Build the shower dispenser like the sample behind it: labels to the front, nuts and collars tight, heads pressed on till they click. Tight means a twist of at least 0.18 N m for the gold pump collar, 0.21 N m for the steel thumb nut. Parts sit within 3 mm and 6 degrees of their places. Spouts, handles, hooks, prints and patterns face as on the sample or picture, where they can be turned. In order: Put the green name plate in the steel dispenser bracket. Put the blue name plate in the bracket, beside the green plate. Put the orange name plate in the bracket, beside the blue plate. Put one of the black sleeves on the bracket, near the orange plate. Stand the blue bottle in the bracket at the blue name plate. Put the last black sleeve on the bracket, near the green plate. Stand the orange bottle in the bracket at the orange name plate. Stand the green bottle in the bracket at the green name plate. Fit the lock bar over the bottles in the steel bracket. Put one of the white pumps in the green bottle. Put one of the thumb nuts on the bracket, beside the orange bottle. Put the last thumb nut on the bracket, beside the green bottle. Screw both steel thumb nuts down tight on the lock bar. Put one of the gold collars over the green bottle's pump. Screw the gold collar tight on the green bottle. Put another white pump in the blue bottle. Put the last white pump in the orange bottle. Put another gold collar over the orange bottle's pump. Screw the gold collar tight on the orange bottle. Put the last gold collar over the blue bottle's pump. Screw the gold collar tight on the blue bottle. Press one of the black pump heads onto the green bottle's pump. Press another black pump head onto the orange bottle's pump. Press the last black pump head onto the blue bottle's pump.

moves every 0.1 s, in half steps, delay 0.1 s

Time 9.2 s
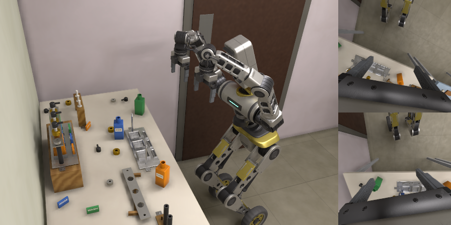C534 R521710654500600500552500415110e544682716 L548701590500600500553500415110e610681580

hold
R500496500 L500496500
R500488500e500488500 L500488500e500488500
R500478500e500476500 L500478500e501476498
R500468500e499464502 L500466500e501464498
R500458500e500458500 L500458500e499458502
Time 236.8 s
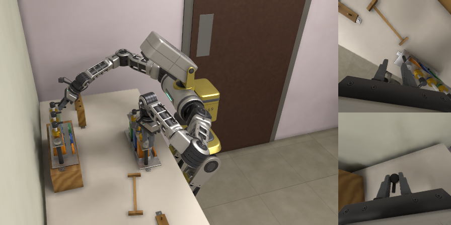C534 R363756637436575483475500597022e442707703 L487733533500600500431500572036e539703485

R582466433500490500500 L522520400500470500500
R582466433500490500500 L522520406498472499500
R581468433501488498500e493476483 L517528432498478499500
R581468433501488498500 L509532461498488499500
R582468435500488500500 L501522484
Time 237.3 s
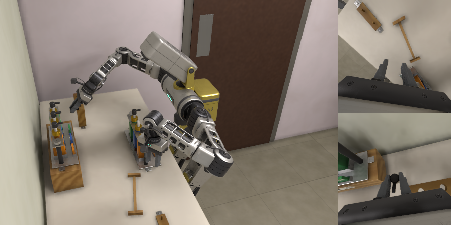C534 R385747619439576477465500594022e441701699 L493740511500600501415500553036e556710485

R582468433500488500500 L499506496500498500500
R581468433498490499500
R581468433498490499500e487468453
R582468433500488500500
R582468433500488500500
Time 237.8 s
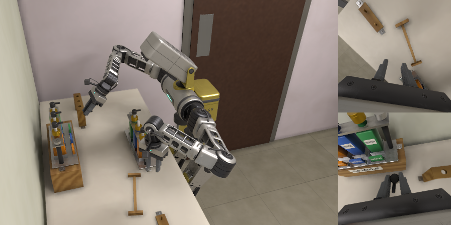C534 R407738601441575471456500590022e437694688 L493741509500600501415500552036e557710486

R582466433500488500500
R582466435499488502500
R582466435499490502500e500460426
R577472436499490502500e505460425
R559490451500492500500
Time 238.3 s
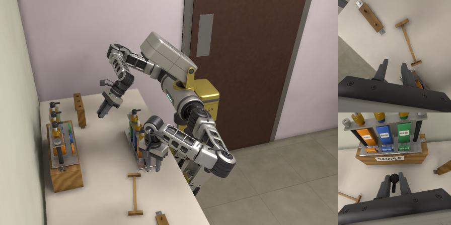C534 R429729583443574465447500585022e436685669 L493741509500600500415500552036e557710486

R538508469498494499500
R518510485
hold
R500502500
hold
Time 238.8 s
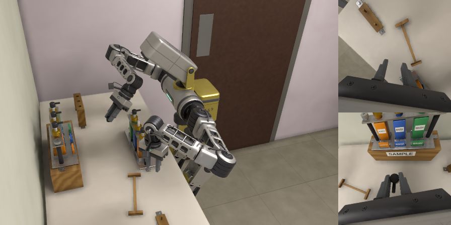C534 R437730577445574462444500583022e436684663 L493741509500600500415500552036e557710486

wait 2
B496500500
B485500500
B470500501
B456500502
B447500502
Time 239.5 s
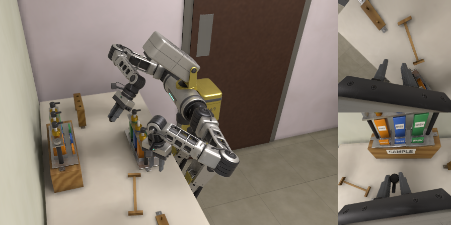C534 R444730580445574462444500583022e447684667 L501742512500600501415500552036e568710489

B444500502
B447500502
B455500501
B468500501
B485500500
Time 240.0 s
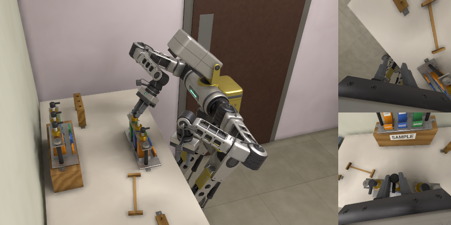C534 R471730589445574462443500582022e471684675 L528741521500600500414500552036e593710498

hold
hold
hold
hold
hold
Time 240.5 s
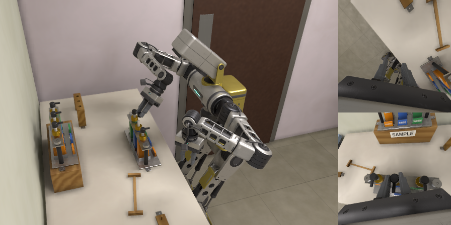C534 R472730589445574462443500582022e471684675 L529741521500600500414500552036e593710498

hold
R497498501
R496496501
R497498501500502500500
hold
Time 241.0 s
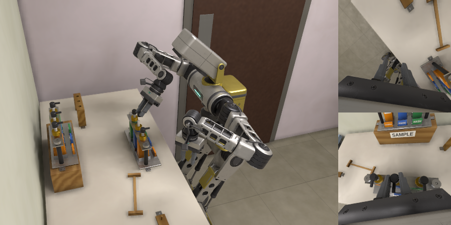C534 R472729589445574462444500583022e471684675 L529741522500600500414500552036e593710498

R500500500
hold
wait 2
R495514496
R491528495
R493532495500502500500
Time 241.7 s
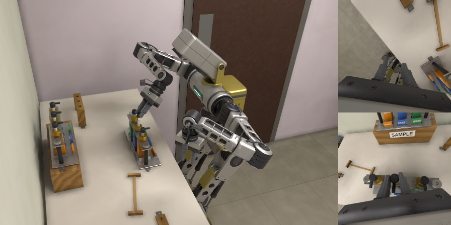C534 R471732589445574462444500583022e471686675 L529741522500600500414500552036e593710498

R496528499
R500524500
R500522500
R502520501
R502526501
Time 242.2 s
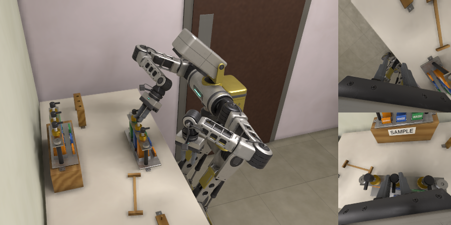C534 R470737589443573462445500583022e470689673 L529741522500600500414500552036e593710498

R500530500
R502534501
hold
hold
R502518501
R502508501
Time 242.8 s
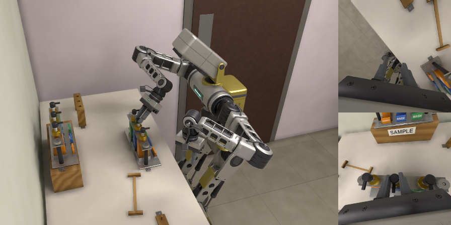C534 R470739589442572462445500583022e469690673 L529741522500600500414500552036e594710498

R500500500
R500492500
R500490500
hold
hold
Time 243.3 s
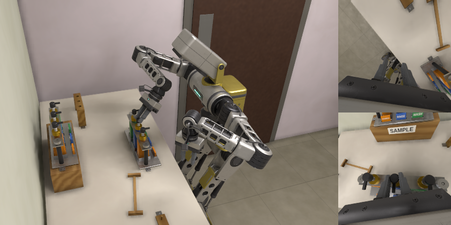C534 R471738589444574463445500583022e470689673 L529741521500600501414500552036e593710498

R500498500500500500500
R502502501500500500514
hold
R502504501
hold
R500498500
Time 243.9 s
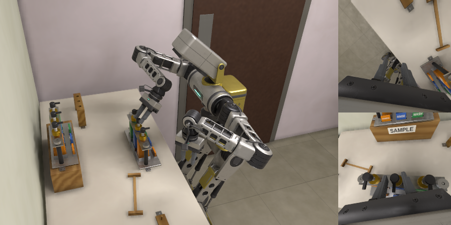C534 R471738589444574463445500583036e469689673 L529741522500600500414500552036e593710498

R500480500e508480503
R499462504e509474510
R493452525505500493500
R486454550510500484500
R481464570514500478500
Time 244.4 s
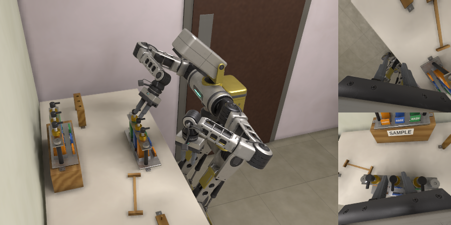C534 R469729594449578465444500583036e471685680 L529741521500600501414500552036e593710498

R479478577518500474500
R477484581518500474500
R479484584518500474500
R478484586518500474500
R478484586518500473500
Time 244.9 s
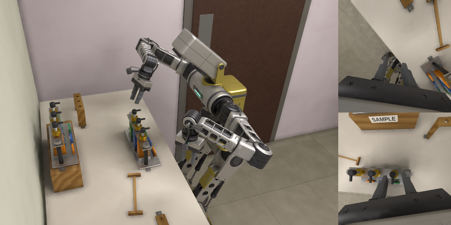C534 R464724616469593479444500583036e474687698 L529741522500600501414500552036e593710498

R477484587520500473500
R477482587520500473500
R477480589520500473500e515500531
R477482587518500473500e518490528
R485498567514502479500e515490522
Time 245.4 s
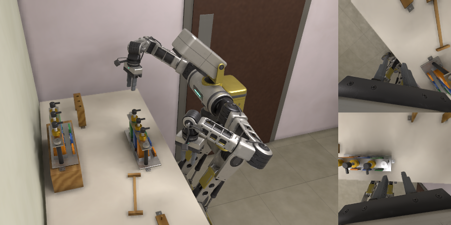C534 R457719640494600496444501583036e478688708 L529741522500600501414500552036e593710498

R490514539510502489500e509498516
R496516518506500496500
hold
hold
hold
hold
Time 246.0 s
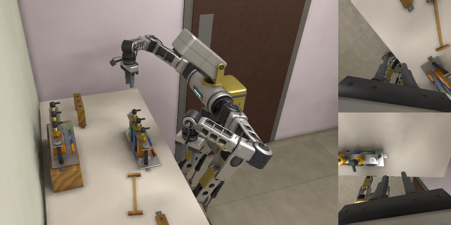C534 R456721645500600500444500583036e479688710 L529741522500600501414500552036e593710498

hold
R498500499
hold
hold
hold
hold
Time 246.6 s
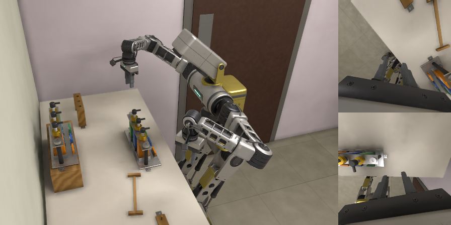C534 R456721645500600500444500583036e479688710 L529741522500600500414500552036e593710498

hold
hold
hold
hold
hold
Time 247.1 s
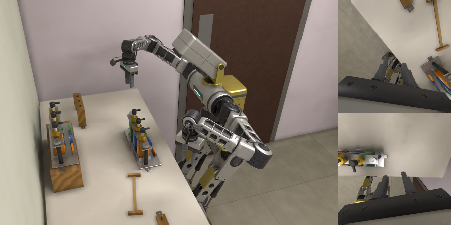C534 R456721645500600500444500583036e479688710 L529741522500600500414500552036e593710498

done
